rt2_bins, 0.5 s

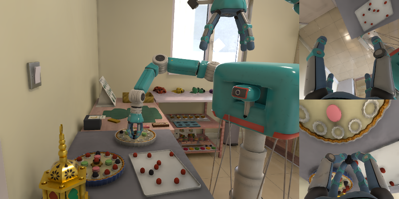R 514 -340 843, 9 7 -99, -6 100 7, 16, tips 0 -16 123, 16 0 123, 0 14 123, -15 0 123. L 523 220 1296, 0 0 -100, 0 -100 0, 126, tips 0 73 123, 73 0 123, 0 -73 123, -73 0 123. Base. Camera 952 605 1272, -47 -85 -21, -88 48 2

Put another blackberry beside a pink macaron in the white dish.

0 118 83 120 127 129 130 252 128 128 128 128 128 128 128 128 128 128 128 128 128 128 128 128 128 128 0 128 128 128 128 128 128 128 128 128 128 128 128 128 128 128
